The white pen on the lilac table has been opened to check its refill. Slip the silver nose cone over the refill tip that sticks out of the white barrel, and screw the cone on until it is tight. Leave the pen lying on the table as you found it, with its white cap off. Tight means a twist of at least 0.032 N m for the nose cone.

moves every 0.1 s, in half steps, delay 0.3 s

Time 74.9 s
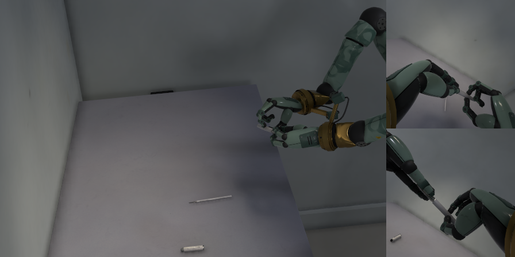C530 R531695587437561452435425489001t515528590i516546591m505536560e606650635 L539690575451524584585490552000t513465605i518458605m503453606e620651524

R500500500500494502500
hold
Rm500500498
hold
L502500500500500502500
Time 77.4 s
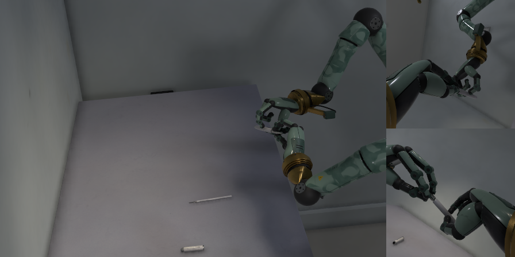C530 R530695587439560448437424485001t515528590i516546591m505537553e603651638 L539692575453526584462580454000t513465605i518458605m503453606e597672523

L502498502462520564500
L502498502462518565500
L502498500464518566500
L502498500464520564500
L504498503464520564500
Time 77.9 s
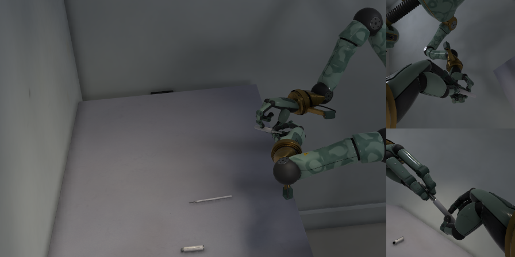C530 R530695587439560448437424485001t515528590i516546591m505537553e603651638 L538692574453527584418522447000t514465605i518458605m503453606e592675531

L505498503464518564500
L506498501462518564500
L506498501462520564500
L504498503464520564500e533456517
L504498503464518566500
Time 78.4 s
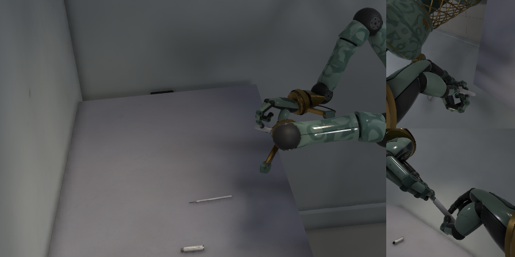C530 R530695587439560448437424486001t516528590i516546591m505537553e603651638 L538691574451527583418453467000t514465605i518458605m503453606e594670537

L504498501462520565500
L504498501462520562500
L504498501471514551500e535472528
L504498501478510536500
L504500501488506518500
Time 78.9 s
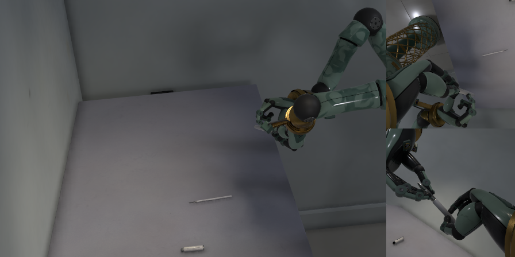C530 R530695587439560447437424486001t515528590i516546591m505537553e603651638 L538690575451526583461408506000t514465605i518458605m503453606e605655543

hold
hold
hold
hold
hold
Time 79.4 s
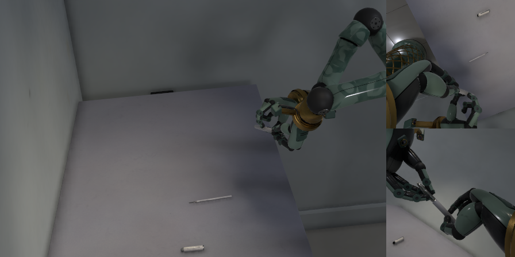C530 R530695587439560447437424486001t515528590i516546591m505537553e603651638 L538690575451526583484404521000t514465605i518458605m503453606e612650547

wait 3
Lt498496499m501504499
Lt500501500m500501500
Lt500502500i500498500m500499500
L504498501t500503500i500497500m500497499
Lt499503499i500495500m500496499
Lt499508499i500491500m500493499
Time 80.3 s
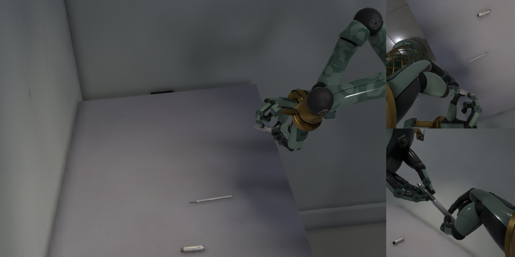C530 R530695587439560448437424486001t515528590i516546591m505537553e603651638 L538690575451526583483404520000t514466605i518458605m503452607e612650547

Lt499510499i500486500m500491499
Lt499509500i500490500m501495499
Li500495501m501498500
Lt500502500
Rt499507497m500501499 L504502499506496491500m500501500
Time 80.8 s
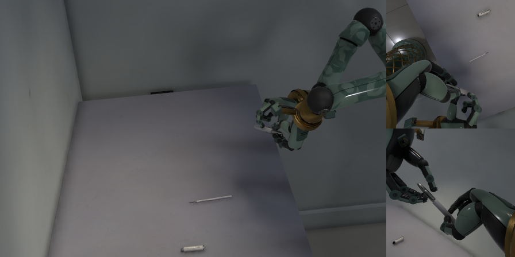C530 R530695587439560448437424486001t515528590i516546591m505537553e603651638 L538690575451526583483404520014t513473604i518448605m503445605e612650547

L504502499516492473500
L502500500529486451500
L502502500541478431500
L502504498548474418500
L504504499551474415500
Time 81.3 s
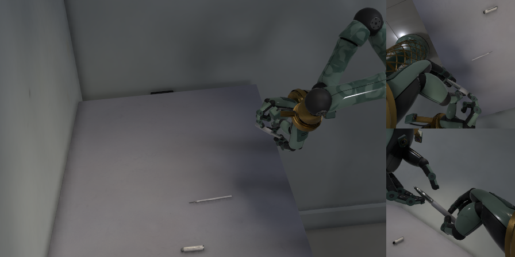C530 R530695587439560448437424486001t514528590i516546592m505538553e603651638 L538690575451526583473405514022t513478604i518443606m503443605e610651546

L506504501551474415500
L508502502549474414500
L510502502549474414500
L510502502551474415500
L510502502551474415500
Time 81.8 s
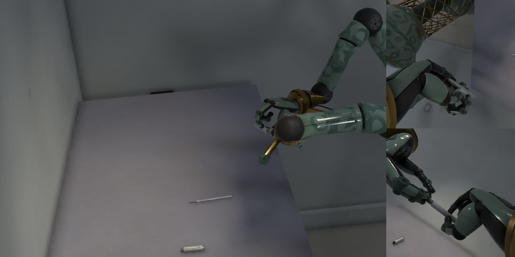C530 R530695587439560448437424485001t514528590i516546592m505538552e603651638 L538691575451527583418454467022t513478604i518443606m503443605e594668538

L509502504551474415500e509504465
L507500504549474414500e514498464
L507500504549474414500
L505498503548474416500
L505498503548474416500
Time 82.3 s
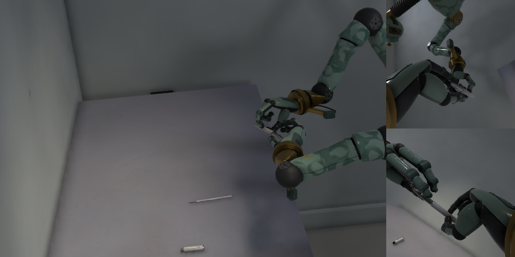C530 R530695587439560448437424485001t514528590i516546592m505538552e603651638 L539691575453526584430547446022t513478604i518443606m503443605e593674530

L505498503549474414500
L505498503549474414500
L503498505549476414500
L503496505548476416500
Rt502506497 L502496502548474416500
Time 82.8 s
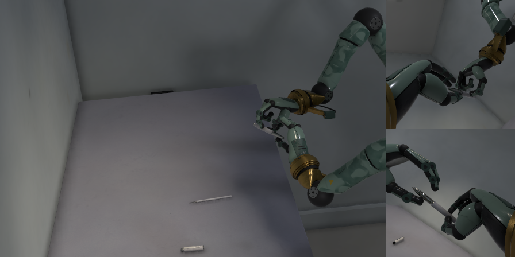C530 R530695587439560448437424485001t514528590i516546592m505538552e603651638 L540691575452525584506597475022t513478604i518443606m503443605e600669522

L502498500549474414500
L502498500549474414500
L500498500549472414500
L500498502543476423500
L502498502533482442500
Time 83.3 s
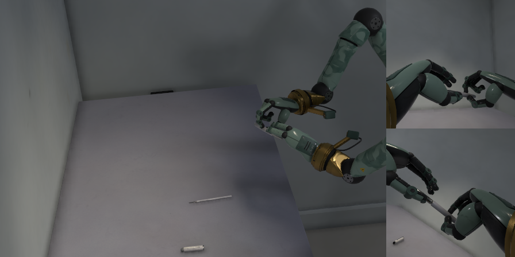C530 R530695587439560448437424485001t514528590i516546592m505538552e603651638 L540690575453524585577558526022t513478604i518443606m503443605e610660519

L500498500520488463500
L500498500509494486500
hold
L502500500
hold
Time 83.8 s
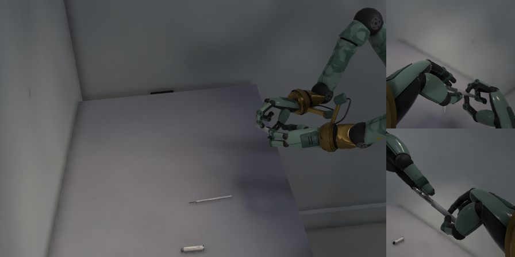C530 R530695587439560448437424485001t515528590i516546592m505538552e603651638 L539690575452524584585491552022t513478604i518443606m503443605e620651525

hold
hold
L502500500
hold
L500500502
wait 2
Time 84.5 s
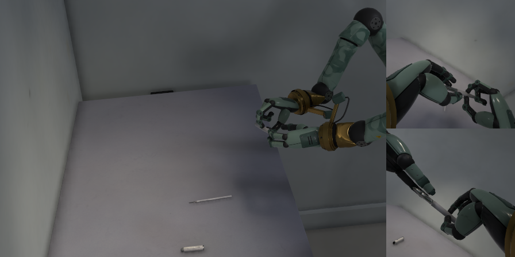C530 R530695587439560448437424485001t515528590i516546592m505538552e603651638 L539690575451524584585489552022t513478604i518443606m503443605e620651525

R504498501494496499500 L504500501
R502498500491492496500
R502498502489492496500
R501498504489492496500
hold
